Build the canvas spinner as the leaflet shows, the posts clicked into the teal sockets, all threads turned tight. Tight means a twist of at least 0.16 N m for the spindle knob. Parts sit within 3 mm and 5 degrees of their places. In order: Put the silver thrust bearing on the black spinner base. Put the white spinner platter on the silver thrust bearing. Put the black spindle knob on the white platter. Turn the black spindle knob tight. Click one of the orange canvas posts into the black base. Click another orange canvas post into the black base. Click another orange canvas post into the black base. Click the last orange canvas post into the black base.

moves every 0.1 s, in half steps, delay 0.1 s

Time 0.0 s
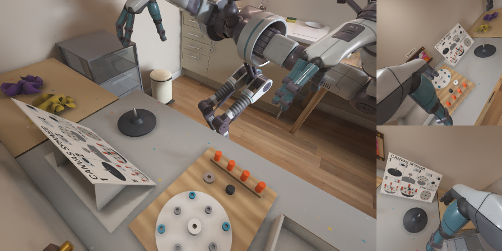C547 R463560415500600499413500451119t521486652i530630654m506630655e440528532 L574561341500600500587500549119t521514652i530370654m506370654e674585376

hold
Li499500500m500502500
Li497500500m500524498
Li494500500m500554482
Li493500499m502567454
Lm503549448
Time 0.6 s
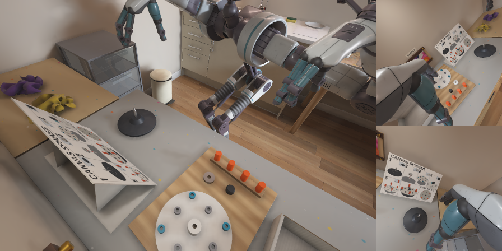C547 R463560415500600499413500451119t521486652i530630654m506630655e440528532 L574561341500600500587500548096t521514652i524372653m506424636e674585376

Lm502522462
hold
Lm500502492
Li499501500m500500494
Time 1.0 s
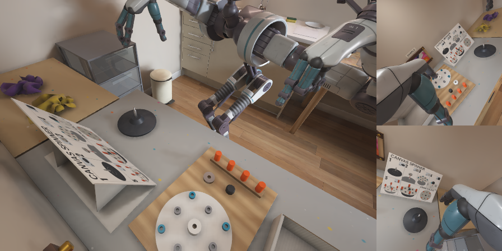C547 R463560415500600499413500451119t521486652i530630654m506630655e440528532 L574561341500600500587500548083t521514652i522374654m508446597e674585376

R492500507 L490508497500502500500t500497501i499504500
R479500518 L478522493500508500500t500493501i500507500
R465500532 L459540487500514500500t500490501i500507499
R452502543 L442554481500518500500t500489501i500507499
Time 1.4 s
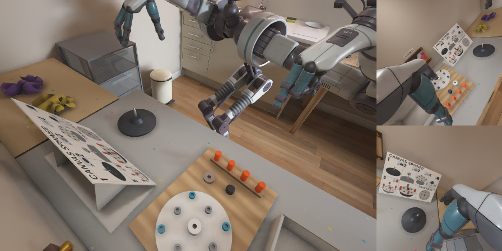C547 R459560418500600499413499451119t521486652i530630654m506630655e439529536 L570565340500600500590500544072t522507653i522384655m508445593e674585375

R446502550e484512561 L430568477500522500500t500490500i500507499
R444500551e484512568 L423574475500526500500t500489500i500508500
R445498552e487514562 L423578475498528501500t500489500i500510496
R444500551e487518562 L422578473499526503500t500490499i501511491
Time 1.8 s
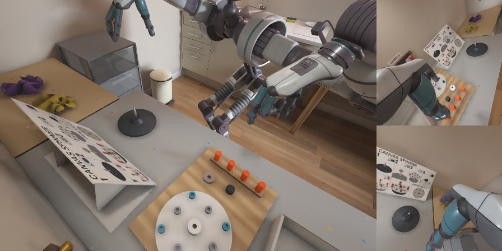C547 R448560429500600499413499451119t521486652i530630654m506630655e435532550 L554580335501600500596499527053t522494653i522394654m508445593e670583372

R444502551e490518559 L420580474501526502500t500490493i502510485
R444500550e492514560 L420578474501526502500t501489486i501504492
R443500553 L425582475499526503500t502490483i501503492
R443500553 L430586477499524503500t501491495i501506496
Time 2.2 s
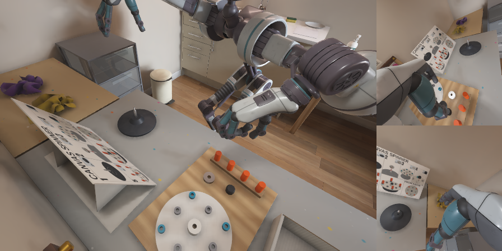C547 R436560440500600499413499451119t521486652i530630654m506630655e433535562 L538597329500600501600500508034t523479641i523404641m508445593e662580366

R445500552 L442596481498520501500t499500502i501504494
R444500550 L451602484498516501500t500500497i500500498
R446500550e500516553 L468602488499510503500
R448500549e503510550 L480596492499506503500t501500494
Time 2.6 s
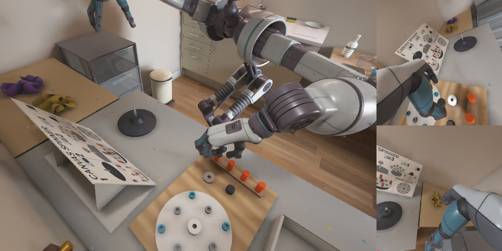C547 R424561451500600499413500451119t521486652i530630654m506630655e433540574 L527617326501600500600499496030t523477637i524407636m508445593e656579363

R456498542e503510544 L490578497
R467498531e503508531 L497554499500502500500
R481500518 L500532500
R492500507 L500514500
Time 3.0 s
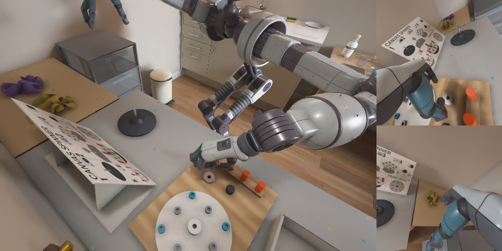C547 R417560458500600499413500452119t521486652i530630654m506630655e433542581 L526630325500600500600500494031t524477635i524407636m508445593e655579362

hold
hold
L500502500
L502514499
L503532497
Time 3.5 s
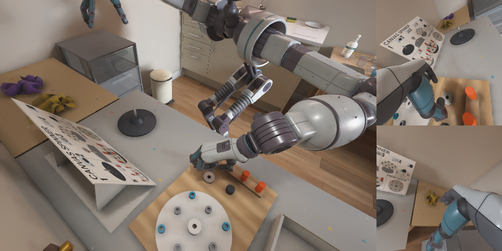C547 R416560458500600499413499452119t521486652i530630654m506630655e433542581 L526631325500600500600500494031t524477635i524407636m508445593e655580362

L505550496501498502500
L503562497
L501562497
L500554500
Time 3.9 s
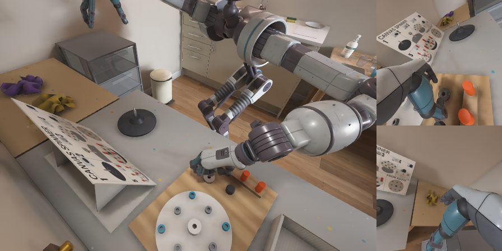C547 R416560458500600499413499452119t521486652i530630654m506630655e433542581 L527642325500600501600500495031t524477635i524407636m508445593e656580363

L500540500
L502530499
L502516499
hold
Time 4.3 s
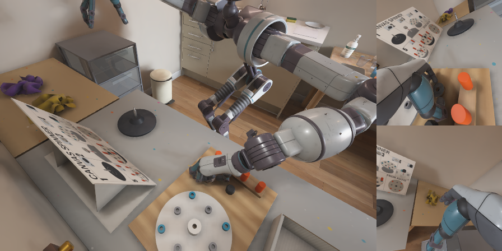C547 R416560458500600499413499452119t521486652i530630654m506630655e433542581 L527648324499600501600501495031t524477635i524407636m508445593e655581362

Lt501497499i501504500
Lt501493499i501507500
Lt500490499i501511500
Lt500500499i500501499
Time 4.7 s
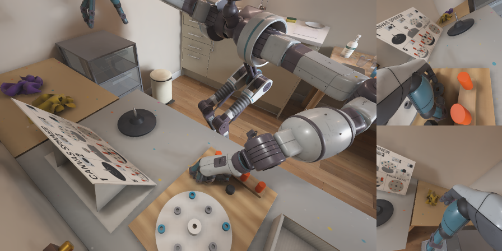C547 R416561458500600499413499452119t521486652i530630654m506630655e433542581 L526649325499600501600501495025t524473634i525410635m508445593e655581362

Lt500498499i500502499m500500497
Lm501501496
hold
Lt500498500i500503501m500500496
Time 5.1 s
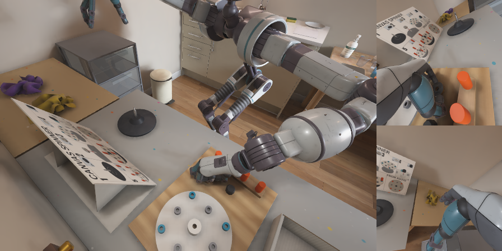C547 R416560458500600499413499452119t521486652i530630654m506630655e433542581 L527649325499600501600501495021t524470633i525413634m509446590e656581362

R499500498 Lm500500496
Li500503500m500500496
Lt500497500i500503500m500500496
Lt501493498i501507498
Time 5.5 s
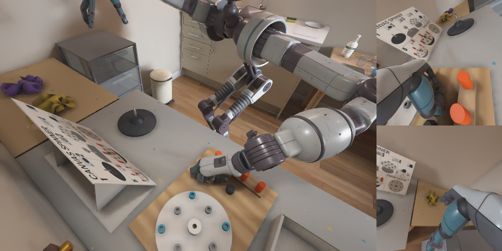C547 R416560458500600499413499452119t521486652i530630654m506630655e433542581 L527649325499600501600501495020t524470633i525414634m509446585e655581362

Lt501487496i502512496m500499498
L500500500t502483495i503515495m500499498
L500486500m500499497e502494499
L500466500i502516495m500499497e504494500
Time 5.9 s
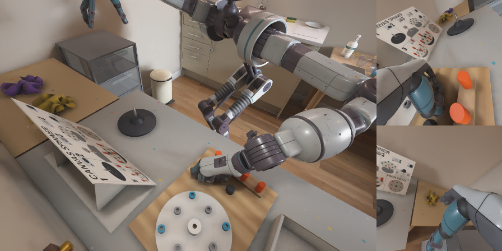C547 R416560458500600499413499452119t521486652i530630654m506630655e433542581 L527649325499600501600501495018t524469633i526415634m509445582e656580362

L500442500t502483494i502516494e507494502
L499420503e503496501
L495400504e499494498
L480402516
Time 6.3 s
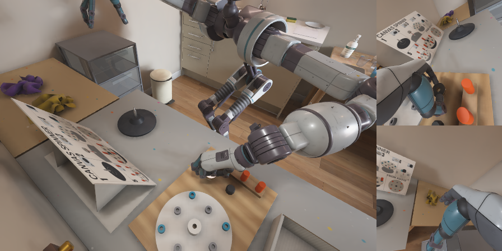C547 R416560458500600499413499452119t521486652i530630654m506630655e433541581 L527636325499600500600501495018t525468634i526416635m509444580e656579363

L456418537
L433446557
L421474568
L414494574
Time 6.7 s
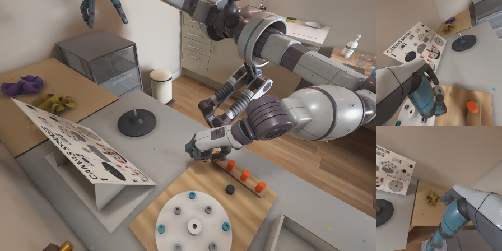C547 R416560458500600499413499452119t521486652i530630654m506630655e433541581 L517621333500600500600500495018t525468634i526416635m509444579e648577359

L415500576
L415500576
Re500500500 L415500576e432490476
L415500576
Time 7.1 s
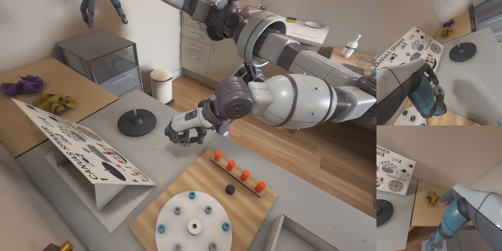C547 R416560458500600499413499452119t521486652i530630654m506630655e433541581 L499620349500600500600500495018t525468634i526416635m509444579e634573353

L416502578
L415498576
L415500576
Re500500500 L415498576e410488486
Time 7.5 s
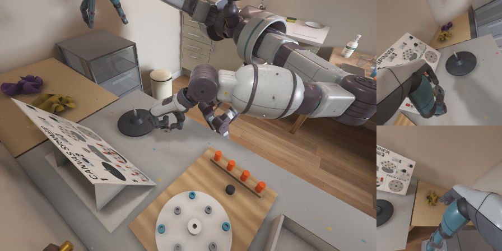C547 R416560458500600499413499452119t521486652i530630654m506630655e433541581 L481621365500600500600500495018t525468634i526416635m509444579e617570349

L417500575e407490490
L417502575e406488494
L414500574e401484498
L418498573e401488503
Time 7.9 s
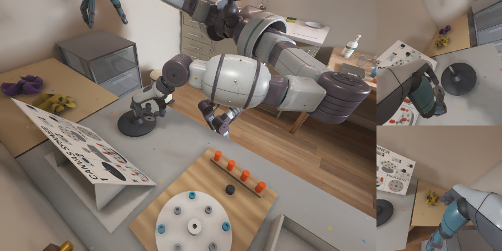C547 R416560458500600499413499452119t521486652i530630654m506630655e433541581 L463620380500600500600500495018t525468634i526416635m509444579e596567348

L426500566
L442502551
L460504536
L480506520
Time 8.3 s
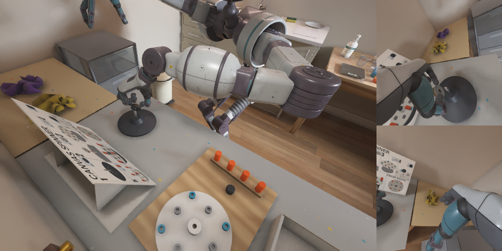C547 R416560458500600499413499452119t521486652i530630654m506630655e433542581 L449621393500600500600500495018t525468634i526416635m509444579e580564349

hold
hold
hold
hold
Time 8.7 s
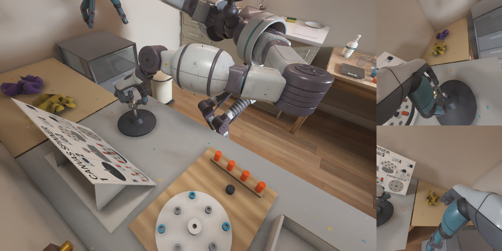C547 R416560458500600499413499452119t521486652i530630654m506630655e433542581 L447621395500600500600500496018t525468634i526416635m509444579e579564349

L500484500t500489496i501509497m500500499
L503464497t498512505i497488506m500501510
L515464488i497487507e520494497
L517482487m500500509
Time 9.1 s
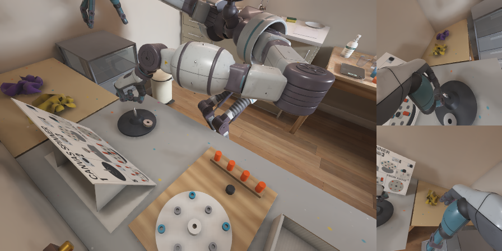C547 R416560458500600499413499452119t521486652i530630654m506630655e433542581 L447617394499600500600501495001t525457631i527425632m509445584e580563349

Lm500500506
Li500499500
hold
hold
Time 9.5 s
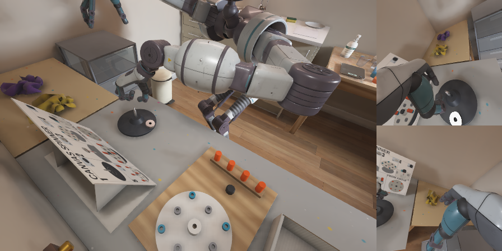C547 R416561458500600499413499452119t521486652i530630654m506630655e433542581 L449616393500600500600500495014t524466633i526418635m509445592e582563349

hold
L504502499500494500500t500502500i500498500
L508506497503486501500t500505500i499495500
L511508496503476503500t500508500i499492500
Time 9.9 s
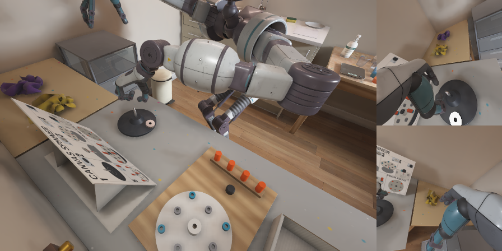C547 R416560458500600499413499452119t521486652i530630654m506630655e433542581 L450616393500600500600500498015t524467633i526417635m509445593e582563349

L516510496503468503500t500510501i498491501
L518512496504464500500
L518516496504462500500t500504501e508506497
L517516494505460502500t500501501e508510497
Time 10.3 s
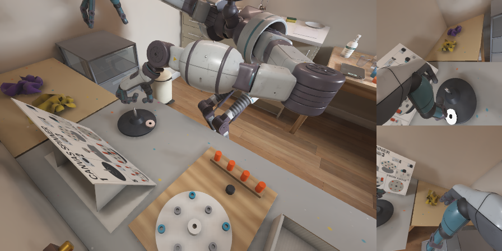C547 R416560458500600499413499452119t521486652i530630654m506630655e433542581 L453618392498600503598502522030t524477634i524407636m509445593e585563349

L519516495505460502500e506508498
L519514495505460502500e503502497
L517512494503462503500e501504502
L518512496503462501500e497506499
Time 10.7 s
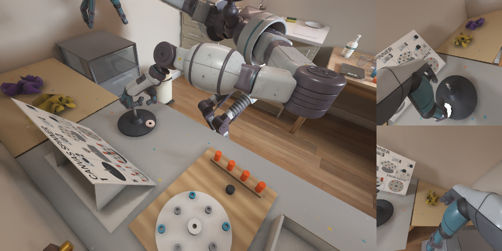C547 R416560458500600499413499452119t521486652i530630654m506630655e433542581 L456622391494600506587502549030t524477635i524407636m509445593e586565348

L519514495504460500500
L518514496504460500500
L518516496504460500500
L518514496505462502500
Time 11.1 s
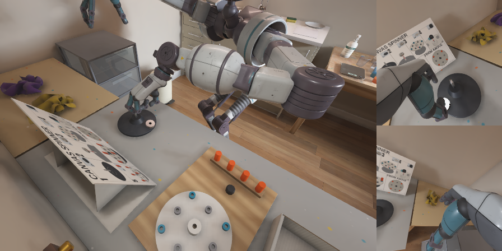C547 R416560458500600499413499452119t521486652i530630654m506630655e433542581 L460624389490599507569501572030t524477635i524407636m509445593e585565348

L519514495505462502500
L519516493504460500500e485508499
Re500500500 L518516496504460500500
L516514496504464500500e478506504
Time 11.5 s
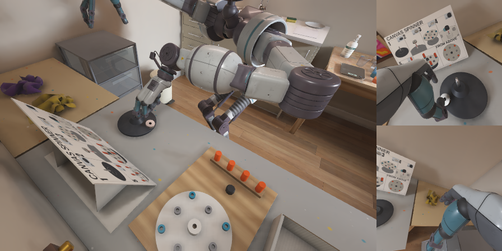C547 R417561458500600499413499452119t521486652i530630654m506630655e433543581 L464628388486599508546499589030t524477635i524407636m509445593e582567349

L514506497503468501500e482506502
L515514499502476499500e484508502
L508508497502484499500e488502502
hold
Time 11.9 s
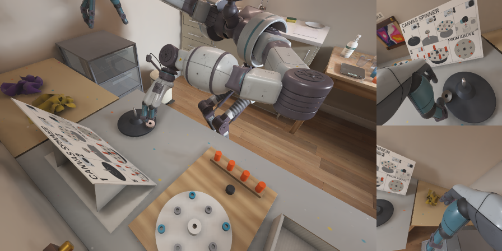C547 R416561458500600499413499452119t521486652i530630654m506630655e433542581 L467630388483598507526497596030t524477635i524407636m509445593e580567349

hold
hold
L499514503500500500500
L495532504
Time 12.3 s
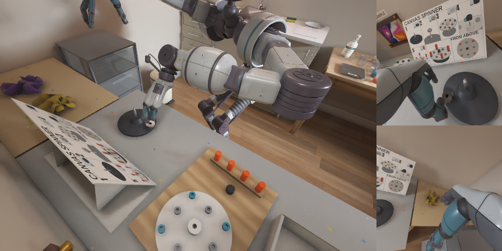C547 R416560458500600499413499452119t521486652i530630654m506630655e433542581 L467631388483598507524497597030t524477635i524407636m509445593e579568349

L491550505
L489558504
L491558503
L493550505
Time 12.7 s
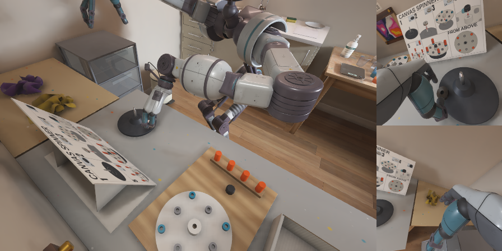C547 R416560458500600499413499452119t521486652i530630654m506630655e433542581 L465642389484598508524497597030t524477635i524407636m509445593e575571349

L495536504e486500503
L497526503e490492502
L498514501e491492503
hold
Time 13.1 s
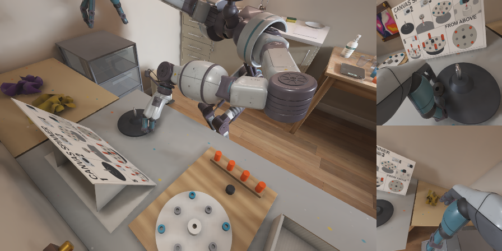C547 R417561458500600499413499452119t521486652i530630654m506630655e433542581 L464647389483598507524497597030t524477635i524407635m509445593e573571350

Lt500497498i500504500
Lt500493498i501507500
Lt500490499i501510500
Lt500499500i500503500
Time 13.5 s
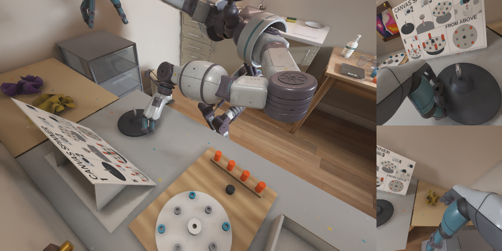C547 R416560457500600499413499452119t521486652i530630654m506630655e433542581 L464647388483598507524498597023t524471633i525410635m509445593e573570350

Lt501499499i501504499m500500497
Lm500501496
Li500504499
Lt500499500i500504500m500500496
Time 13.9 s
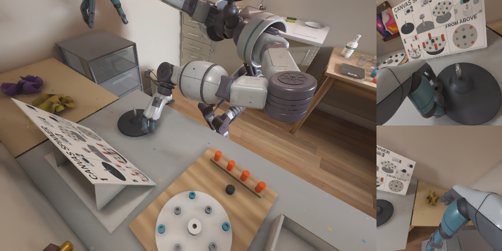C547 R416560458500600499413499452119t521486652i530630654m506630655e433542581 L464647389483598507524497597021t525470632i525411634m509446589e573570350

Lm500500496
Lm500500496
Lt500499500m500500496
Lt500495499i501508499
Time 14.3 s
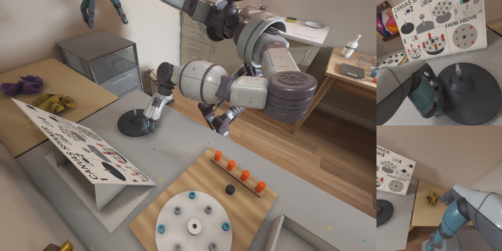C547 R416560458500600499413499452119t521486652i530630654m506630655e433542581 L464647389483598507524497597021t525470633i525411634m509446584e573570350

Lt501489497i502513496m500499498
L501500504t501486495i503516494m500499498
L501490504499500498500i502515495m500499497
L501472502498500494500t501485495i502516495
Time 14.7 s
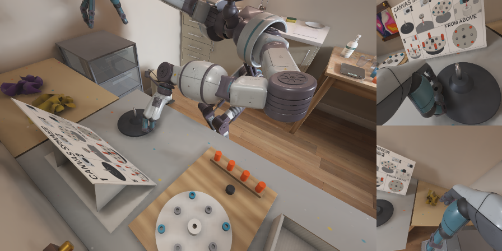C547 R416560458500600499413499452119t521486652i530630654m506630655e433542581 L464647389483598507524497597018t525468632i526414634m509445581e573570350

L498452501497500491500m500499498
L496432501496500489500i503516494e480466509
L494416502493500486500t501484494m500500499e476458509
L483412506492500484500e459448517
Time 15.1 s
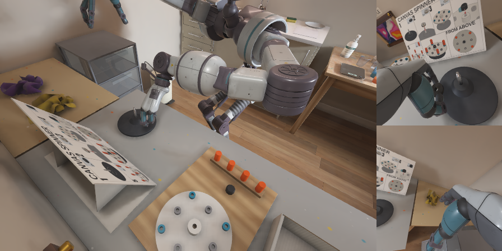C547 R416560458499600499413499452119t521486652i530630654m506630655e433541581 L464634389491599503524499597018t525468633i526414635m509444579e570563351

L462422514492500484500e435450526
L440438522493500488500e422458531
L433472527497500492500e422476531
L441494524e435494526
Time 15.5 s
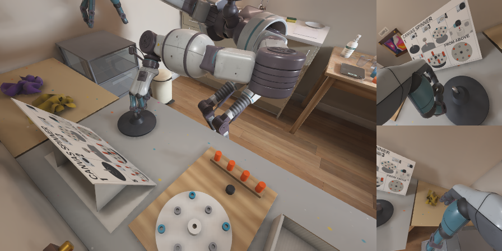C547 R416561458500600499412499452119t521486652i530630654m506630655e433542581 L454622393500600500524500597018t524468633i526414635m509444579e555555357

L455498517
L474500510
hold
L499500503
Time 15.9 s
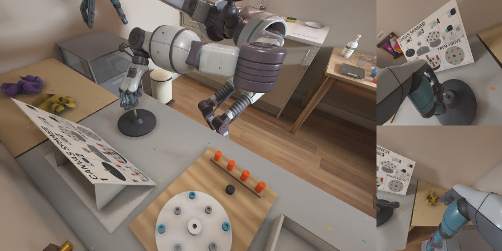C547 R416560458500600499413499452119t521486652i530630654m506630655e433542581 L447622395500600500524500597018t524468633i526414635m509444579e549555360

hold
hold
L497504497
L494510496
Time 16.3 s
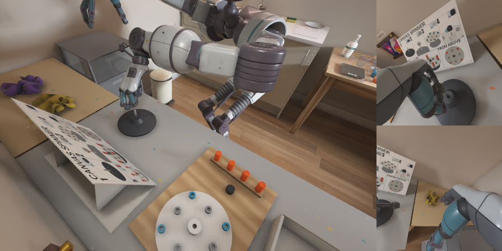C547 R416560458500600499413499452119t521486652i530630654m506630655e433542581 L447622395500600500524500597018t524468633i526414635m509444579e549555360

L495520498
L498530501
L501534502
L502534499
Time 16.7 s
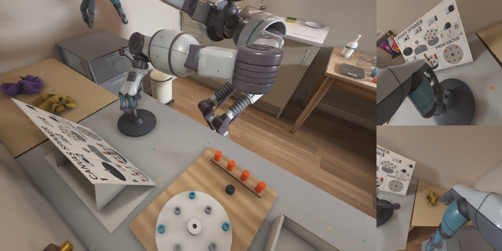C547 R416560458500600499413499452119t521486652i530630654m506630655e433542581 L447628395500600500524500597018t524468633i526414635m509444579e548557360

L502532499e497520497
Re499502498 L500536500t502488496i502512496e495524498
L500540500t500496499i500504499
L500540500t500501500i500499500
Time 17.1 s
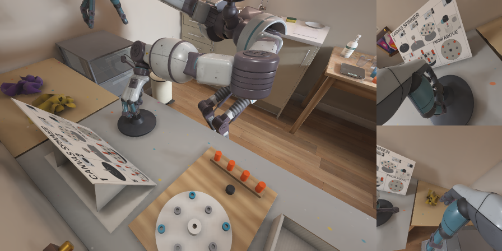C547 R416560458500600499413499452119t521486652i530630654m506630655e433542581 L447635395500600500524500597018t524468633i526414635m509444579e547561359

L500536500
L500526500t500501500i500499500
L500512500
Lt500504500i499497500
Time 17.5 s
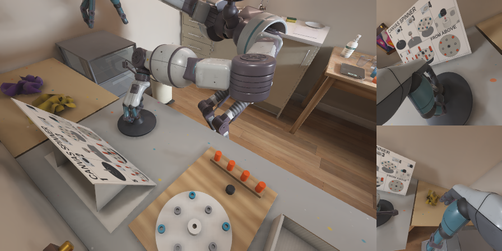C547 R417560458500600499413499452119t521486652i530630654m506630655e433542581 L447640395499600500523501597021t524469633i526412635m509444578e547563359

L498494501t500507500i499494500m500500503
L498480501t500507500i499494501m500501511
L496472501t500504500i499497500m500501509
L498476501t500501500m500502510
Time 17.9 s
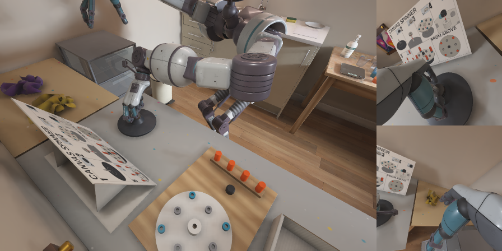C547 R416560458500600499413499452119t521486652i530630654m506630655e433542581 L447637395499600500524501597030t524477633i524407636m509445587e547561359

L500486500m500501509
Lm500499508e500502500
Lm500498507
Lm500499502
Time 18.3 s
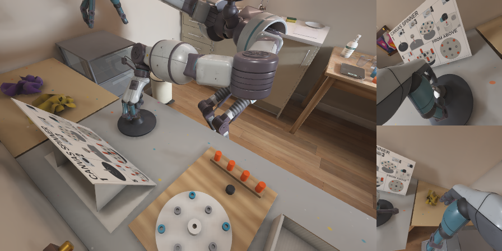C547 R416560458500600499413499452119t521486652i530630654m506630655e433542581 L447635395499600500524501597030t524476633i524407635m509445597e547561359

Lm500500496
Lt500502504i500496506m500501500
Lt500511514i502485516m498494523
Lt502526519i504472518m498470550
